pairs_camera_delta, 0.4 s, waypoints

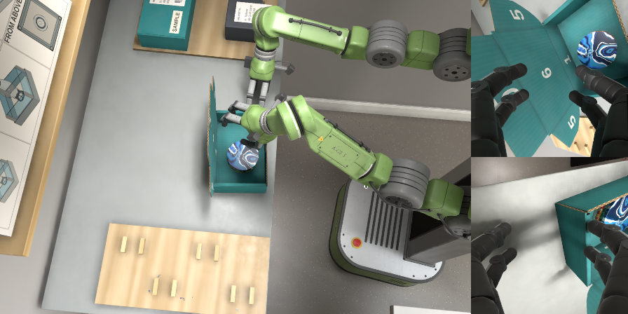R 67 -177 1367, -10 71 70, -20 67 -71, 90, tips 18 -53 147, 18 53 146, -18 53 146, -18 -53 147. L 9 -76 1151, -46 2 89, 69 63 34, 57, tips 18 38 147, 18 -35 147, -18 -35 147, -18 35 147. Base. Camera 1287, 0 -34 -94

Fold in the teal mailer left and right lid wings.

R: position x=+1 y=+3 z=+11 rotation rx=+0.2 ry=-0.1 rz=+0.0 grip=-1 thumb thumb_x=+0 thumb_y=+0 thumb_z=+0 index index_x=+0 index_y=-1 index_z=+0 middle middle_x=+0 middle_y=-1 middle_z=+0 ring ring_x=+0 ring_y=+0 ring_z=+0 | L: position x=-42 y=-10 z=-50 rotation rx=+5.2 ry=-18.7 rz=-17.9 grip=-14 thumb thumb_x=+0 thumb_y=-8 thumb_z=-1 index index_x=+0 index_y=+12 index_z=-2 middle middle_x=+0 middle_y=+12 middle_z=-2 ring ring_x=+0 ring_y=-12 ring_z=-2 | base forward=+0 left=+0 turn_left=+0.0
